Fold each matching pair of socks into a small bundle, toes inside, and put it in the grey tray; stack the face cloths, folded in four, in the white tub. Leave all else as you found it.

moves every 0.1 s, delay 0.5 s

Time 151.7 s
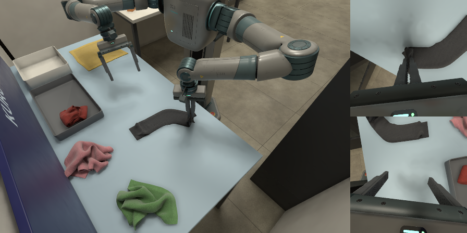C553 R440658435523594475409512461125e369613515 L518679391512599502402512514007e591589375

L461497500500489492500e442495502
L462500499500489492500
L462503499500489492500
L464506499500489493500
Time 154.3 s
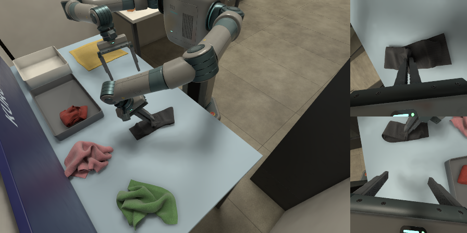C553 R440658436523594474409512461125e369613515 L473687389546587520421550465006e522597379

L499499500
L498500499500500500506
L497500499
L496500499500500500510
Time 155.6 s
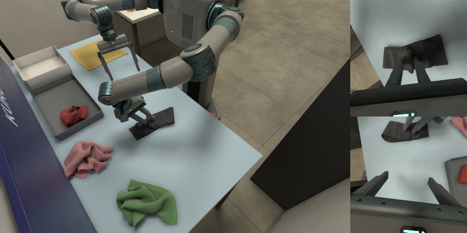C553 R440658436523594474409512461125e369613515 L471687388546587520421550465032e519596380

L488487490492493513504
L487489490492492514500
L487492491492493513500
L488495490493493512500
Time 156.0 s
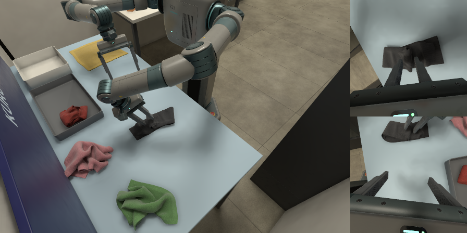C553 R440658436523594474409512461125e369613515 L469684386540590518419544461036e522594380

L488497490494493511500
L488499490495493510500
L488501489495493509500e506498498
L488502490496494508500
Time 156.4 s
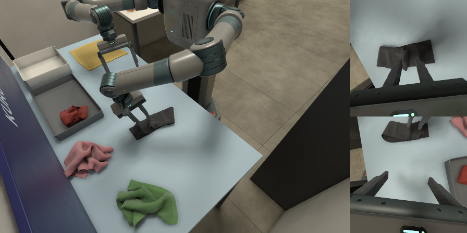C553 R440658436523594474409512461125e369613515 L465681383528595514418531453040e527590378

L489502490496495508500
L491501492496495507500
L493501493497496505500
hold
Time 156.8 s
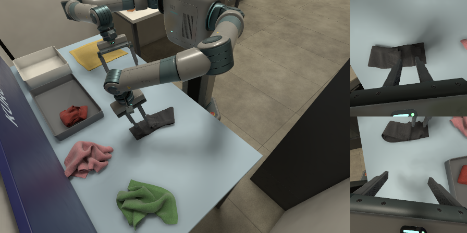C553 R440658436523594474409512461125e369613515 L461680380516598509419518445040e532588377

L498500498499499502500
hold
hold
hold
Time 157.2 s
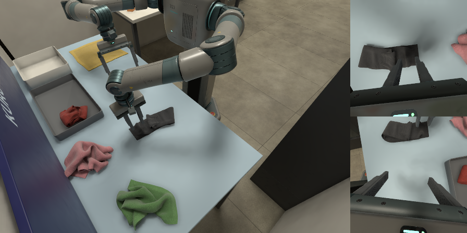C553 R440658436523594474409512461125e369613515 L458681377508600506421510440040e534587377

L502502501
L503506502
L504511502
L505514503
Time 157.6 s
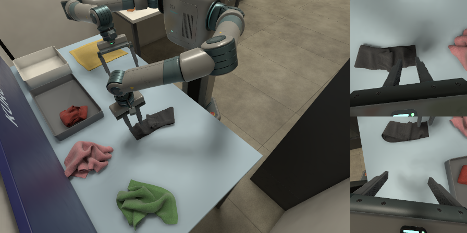C553 R440658436523594474409512461125e369613515 L457682376506600505422507438040e534588376

L505516502
L504516502
L502516501
L501515501
L501514501
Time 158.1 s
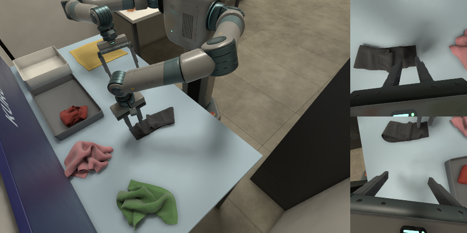C553 R440658436523594474409512461125e369613515 L457684376505600504422507438040e535589376

L501511501
hold
L501503501500500500493
L502503502
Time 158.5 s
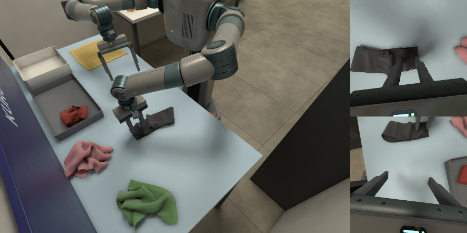C553 R440658436523594474409512461125e369613515 L458689376505600505422507438040e535592375

L503503502501500499490
L504503503501500498496e497502501
L505502504501500498497e496502501
L505503504501500498500e496502501
